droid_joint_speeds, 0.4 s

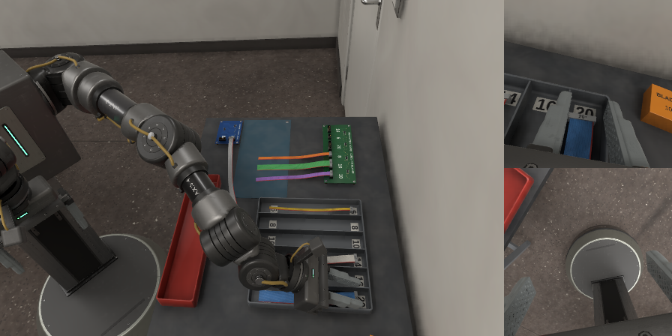R joints 150 -9 -132 96 -28 54 -157, 456 16 226, 0 0 -100, 0 -100 0, 110. L joints 91 9 -123 31 -50 -28 -23, 853 378 41, 66 56 -50, 65 -76 0, 33. Torso joints 628. Camera 992 66 774, -53 41 -74, 69 71 -10

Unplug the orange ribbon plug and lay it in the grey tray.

[0.00, -0.01, 0.00, -0.01, 0.00, 0.01, 0.00, 0.00, 0.28, 0.37, 0.04, 0.73, -0.20, -0.19, 0.22, 0.70, 0.000]
